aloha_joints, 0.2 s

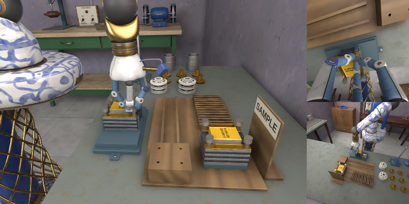R joints -30 53 -61 120 66 51 63, 435 -116 91, 1 2 -100, -70 -71 -2, 9, tips 0 -16 147, -1 10 141, -10 2 144. Torso joints 576. Base. Camera 541 -579 355, -9 88 -47, 100 8 -3
[-0.523, 0.918, -1.061, 2.103, 1.153, 0.890, 1.093, 0.06, 0.000, -0.016, 0.147, -0.001, 0.010, 0.141, -0.010, 0.002, 0.144, 0.576, 0.000, 0.000, 0.000]

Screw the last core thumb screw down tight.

[-0.529, 0.929, -1.077, 2.103, 1.156, 0.902, 1.201, 0.00, 0.001, 0.007, 0.134, -0.011, -0.007, 0.130, 0.002, -0.015, 0.132, 0.576, 0.000, 0.000, 0.000]
